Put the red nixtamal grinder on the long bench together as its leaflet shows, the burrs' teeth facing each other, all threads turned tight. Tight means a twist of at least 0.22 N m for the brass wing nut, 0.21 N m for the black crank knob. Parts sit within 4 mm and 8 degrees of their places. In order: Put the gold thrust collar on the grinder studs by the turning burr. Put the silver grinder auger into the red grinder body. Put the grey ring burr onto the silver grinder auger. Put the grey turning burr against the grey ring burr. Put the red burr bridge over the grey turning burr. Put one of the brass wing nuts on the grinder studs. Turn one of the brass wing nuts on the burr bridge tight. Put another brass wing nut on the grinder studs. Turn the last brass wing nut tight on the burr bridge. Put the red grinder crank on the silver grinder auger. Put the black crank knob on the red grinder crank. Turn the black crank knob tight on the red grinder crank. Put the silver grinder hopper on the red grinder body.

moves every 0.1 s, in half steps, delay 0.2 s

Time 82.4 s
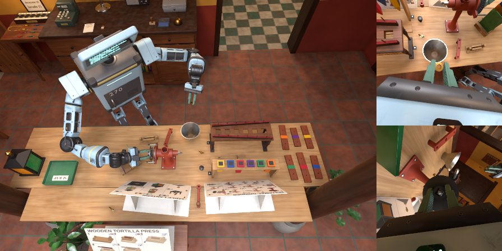C558 R426821395582542538499435576030e309794400 L493791470483582445404500529019e494778570

R510498500
R510498500
R510498501
R510498500
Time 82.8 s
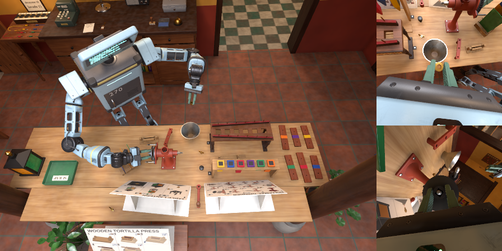C558 R429821395582542538499435576030e311794400 L493791470483582445404500529019e494778570

R510498500
R510498500
hold
R504498501
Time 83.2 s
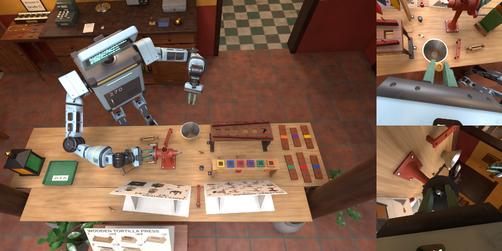C558 R431821395582542538499435576030e313794400 L493791470483582445404500529019e494778570

hold
hold
R500500500500500500500
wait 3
R502500500500500500514
hold
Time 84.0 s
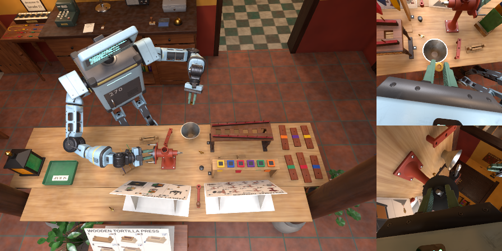C558 R431822395582543538499435576030e314794400 L493791470483582445404500529019e494778570

hold
hold
hold
hold
R485490494500500498500
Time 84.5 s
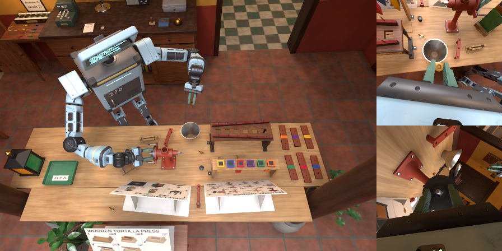C558 R431821395582543538500435576044e314794400 L493791470483582445404500529019e494778570

R466478487
R446464484
R436452492500498498500
R425454517
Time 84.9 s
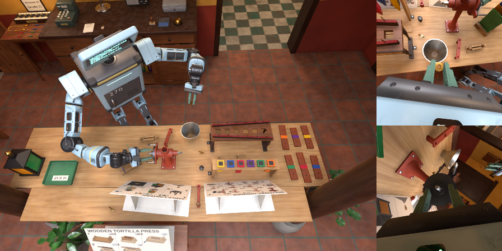C558 R427818393583542537499435576044e310793399 L493791470483582445404500529019e494778570

R417462544
R416470560
R417474566
R415478568
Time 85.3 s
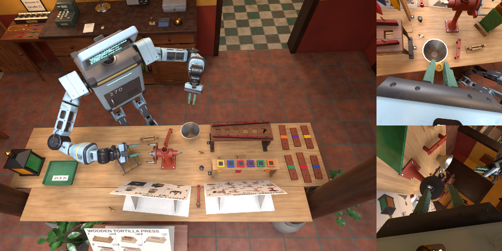C558 R410809398583542538499435576044e294787400 L493791470483582445404500529019e494778570

R413480568
R413484566
R412490564
R410498561
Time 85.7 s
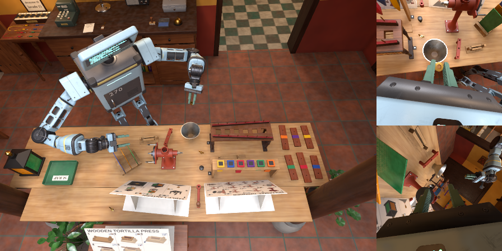C558 R392804413583542538499435576044e273777406 L493791470483582445404500529019e494778570

R411510555
R417534540
R432558522
R465578493
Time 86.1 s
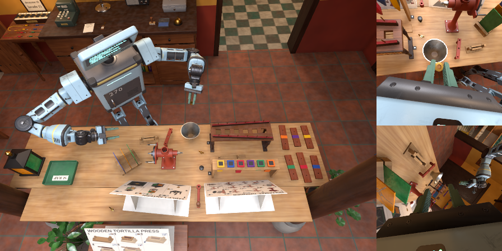C558 R373805425583542537499435576044e256759415 L493791470483582445404500529019e494778570

R497590467
R518588458
R524578459
R521556469
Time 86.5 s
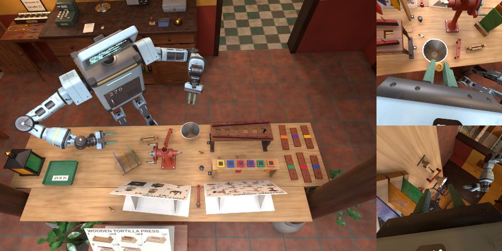C558 R367822423583542538498435576044e255759417 L493791470483582445404500529019e494778570

R513534480
R505516491
hold
hold
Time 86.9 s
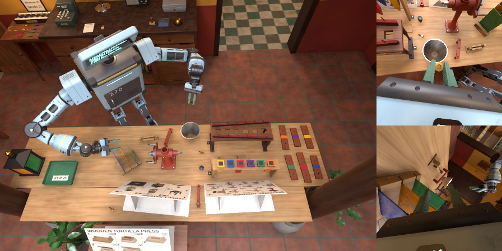C558 R371833417582542538498435576044e260773415 L493791470483582445404500529019e494778570

R500500500
B499499499
B494496491
B484489477
B472481461
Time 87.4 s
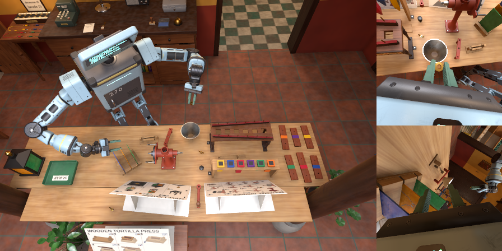C558 R370833417582542538499435576044e260773415 L492791470483582445404500530019e494778570

B462475448
B456472440
B455472439
B458473442
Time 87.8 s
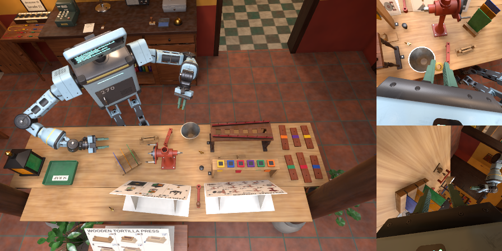C558 R343833422587542527508435575044e238773431 L471791460476582448409500541019e487778560

B465477451
B474483463
B485491479
hold
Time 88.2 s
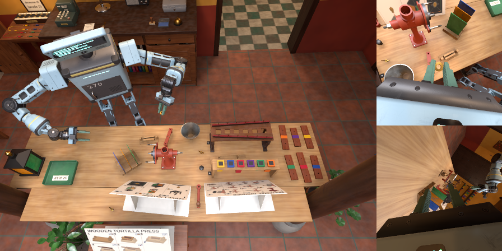C558 R309833435590542513520435573044e206773462 L441791451469582452417501555019e473778546

hold
hold
hold
hold
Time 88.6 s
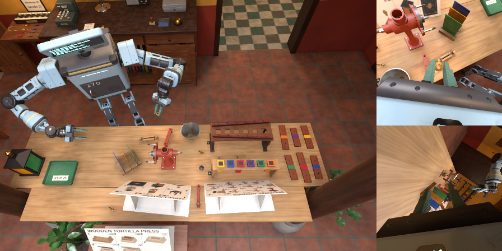C558 R306833437590542511522435573044e200773469 L438791450467582453418500557019e470778544

hold
hold
hold
hold
